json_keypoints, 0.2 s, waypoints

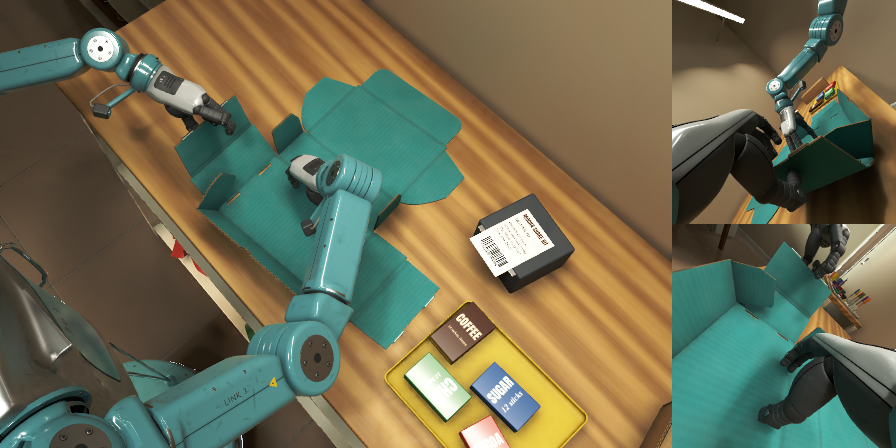R 565 -28 800, 1 0 -100, 17 99 0, 67, tips 15 6 124, 21 88 125, 4 88 125. L 510 137 891, 21 -48 -85, -29 80 -52, 31, tips 18 -16 110, 15 -81 112, 6 -43 83. Base. Camera 217 -461 1858, 29 31 -90, 71 -71 -2
{"right": {"points": [564.3, -28.3, 920.0, 557.6, -71.5, 800.0, 572.2, 14.7, 800.0], "thumb": [15.1, 5.8, 124.4], "index": [21.1, 88.1, 125.2], "middle": [3.7, 88.4, 125.2]}, "left": {"points": [484.1, 194.2, 993.4, 502.2, 157.7, 877.7, 517.2, 116.6, 904.3], "thumb": [17.5, -16.0, 109.8], "index": [15.2, -81.3, 112.2], "middle": [6.0, -43.0, 83.0]}, "base": [0.0, 0.0, 0.000]}

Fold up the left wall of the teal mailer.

{"right": {"points": [569.8, -42.2, 912.0, 562.8, -86.3, 791.9, 576.3, 2.9, 792.1], "thumb": [14.9, 3.8, 124.4], "index": [21.1, 88.3, 125.2], "middle": [3.7, 88.9, 124.8]}, "left": {"points": [488.4, 194.2, 1016.4, 503.7, 160.5, 899.6, 518.0, 119.7, 923.8], "thumb": [16.5, -16.0, 109.8], "index": [14.5, -80.6, 112.2], "middle": [6.0, -41.9, 78.0]}, "base": [0.0, -0.1, 0.000]}
